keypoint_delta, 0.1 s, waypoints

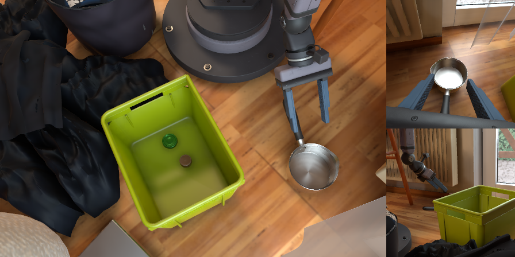R 236 862 353, 19 72 -67, -96 0 -28, 75. Camera 1049, -8 93 37, 100 8 0

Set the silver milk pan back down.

done
